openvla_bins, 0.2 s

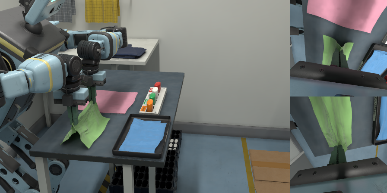R -251 88 1250, 2 92 38, 98 5 -17, 2. L -213 15 1431, 1 93 38, 99 6 -16, 2. Base. Camera 642, -2 -93 -38

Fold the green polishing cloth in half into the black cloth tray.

129 112 121 128 128 128 0 129 113 121 128 128 128 2 128 128 128
